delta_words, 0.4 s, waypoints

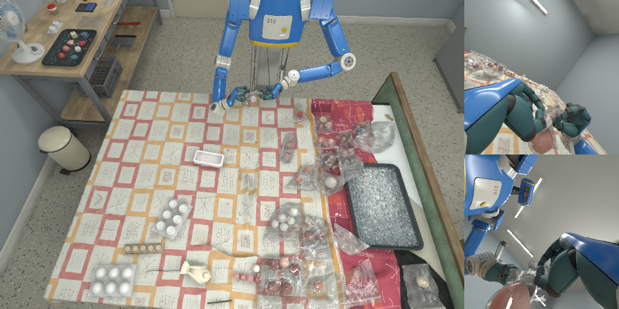R 97 1046 1010, 100 -5 -6, -5 -99 13, 0, tips 15 38 108, 19 50 107, 7 45 62. L 137 1052 1008, -98 22 -1, 1 7 100, 0, tips 13 -44 105, 19 -53 108, 6 -45 63. Base. Camera 2072, -1 86 51, 100 1 0

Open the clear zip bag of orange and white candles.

R right 0t506522485i504483487m500500500 L down 1 away 2 tipaway 14 tipright 5t508483488i504516487m500500500 B500500500
